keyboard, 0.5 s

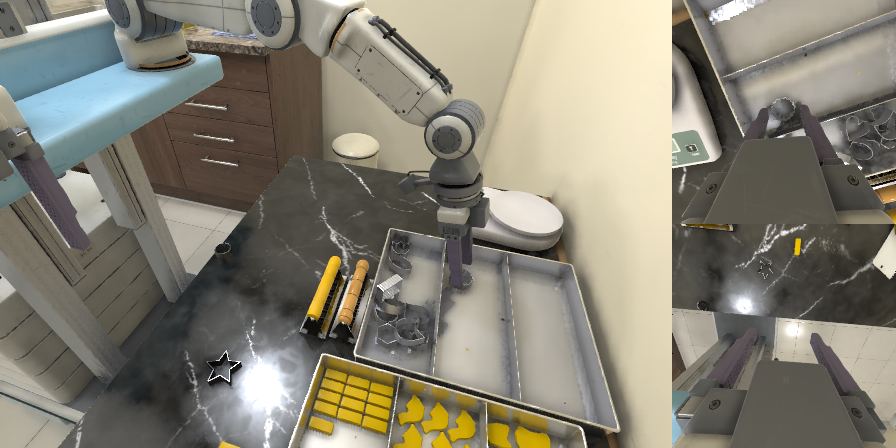R -264 229 203, 0 100 0, -29 0 -96, 80. L 217 438 399, 23 96 -14, -52 0 -85, 46. Camera 473, 0 65 76, 100 -1 0

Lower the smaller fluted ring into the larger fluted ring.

L> a87 r55 w13 e3
